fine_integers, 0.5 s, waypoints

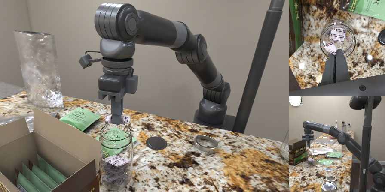R 321 676 211, 0 0 -100, 13 -99 0, 2. Camera 140 1046 453, 27 -88 -40, -95 -32 6
32090,67554,21124,31313,2066,14,195

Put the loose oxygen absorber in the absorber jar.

32732,67209,14235,31314,2079,5,3596
